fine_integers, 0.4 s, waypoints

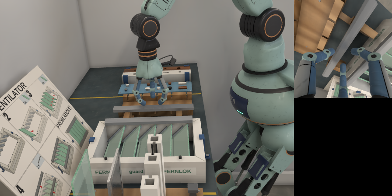R 419 85 105, -2 0 -100, 30 95 -1, 49, tips 0 -33 146, 28 16 146, -28 16 146. Base. Camera 617 1056 586, -17 -89 -43, -97 22 -8
41873,8488,10497,-4791,-30903,86,4904,0,-3305,14646,2806,1592,14649,-2787,1623,14647,0,0,0

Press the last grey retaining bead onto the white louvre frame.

41873,8488,10097,-4799,-30904,140,4979,0,-3270,14661,2799,1616,14668,-2824,1633,14647,48,3,-9
